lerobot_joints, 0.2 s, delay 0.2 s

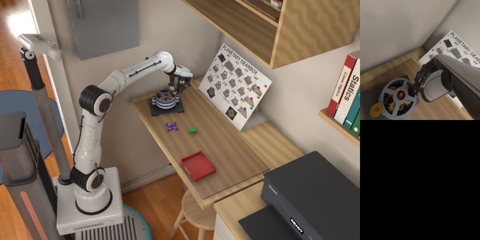R joints -40 13 86 -18 52 -5, 558 438 110, -1 1 -100, 83 56 0, 13, tips 18 48 176, 34 82 177, 8 81 177, -14 60 80, -31 59 73. Torso joints 269. Base. Camera 215 -1037 1245, 18 73 -67, 97 -23 1
{"j1.pos": -40.4, "j2.pos": 12.6, "j3.pos": 86.1, "j4.pos": -18.2, "j5.pos": 51.8, "j6.pos": -5.0, "grip.pos": 9, "thumb_x.pos": 18.1, "thumb_y.pos": 47.7, "thumb_z.pos": 175.7, "index_x.pos": 33.5, "index_y.pos": 82.0, "index_z.pos": 177.2, "middle_x.pos": 8.2, "middle_y.pos": 81.4, "middle_z.pos": 177.2, "ring_x.pos": -14.2, "ring_y.pos": 60.1, "ring_z.pos": 80.1, "little_x.pos": -31.1, "little_y.pos": 59.1, "little_z.pos": 72.5, "t1.pos": 268.9, "forward.pos": 0.0, "left.pos": 0.0, "turn_left.pos": 0.0}

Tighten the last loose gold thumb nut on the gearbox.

{"j1.pos": -47.9, "j2.pos": 16.1, "j3.pos": 81.6, "j4.pos": -47.9, "j5.pos": 67.6, "j6.pos": 35.8, "grip.pos": 0, "thumb_x.pos": 22.7, "thumb_y.pos": 58.9, "thumb_z.pos": 173.5, "index_x.pos": 32.5, "index_y.pos": 77.4, "index_z.pos": 176.3, "middle_x.pos": 9.0, "middle_y.pos": 75.9, "middle_z.pos": 175.1, "ring_x.pos": -14.3, "ring_y.pos": 60.6, "ring_z.pos": 80.0, "little_x.pos": -30.3, "little_y.pos": 59.4, "little_z.pos": 73.3, "t1.pos": 268.7, "forward.pos": 0.0, "left.pos": 0.0, "turn_left.pos": 0.0}
